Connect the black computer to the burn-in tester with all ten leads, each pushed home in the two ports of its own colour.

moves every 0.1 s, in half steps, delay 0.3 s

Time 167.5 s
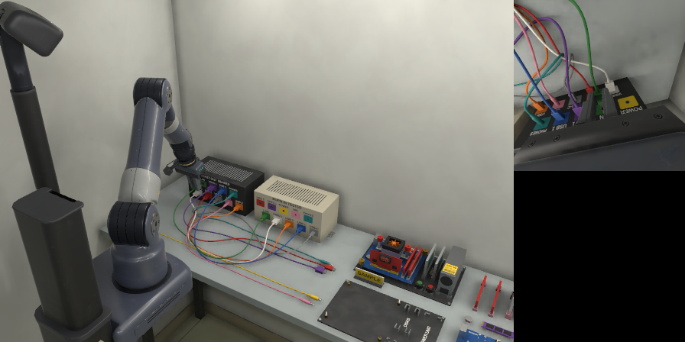C528 R440735651515596522416500555014e426616581

R503498499
R504498501
R505498503
R506498506
R507498507
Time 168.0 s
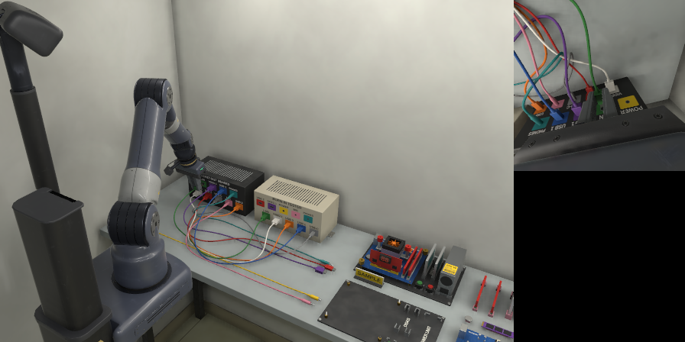C528 R440735652514597522416500554014e426616581

R507498507
R508498510
R508500513
R510500514
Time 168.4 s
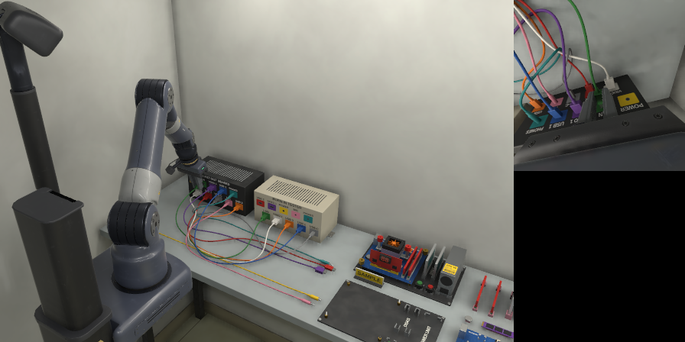C528 R442735653514597522416500554014e427617582

R511500517
R513500520
R516500523
R515500522
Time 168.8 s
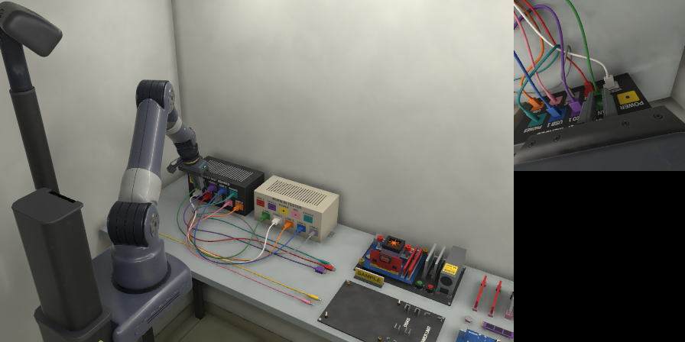C528 R442735654514597520416500554014e427619583

hold
R508500510
R503500502
R501500498
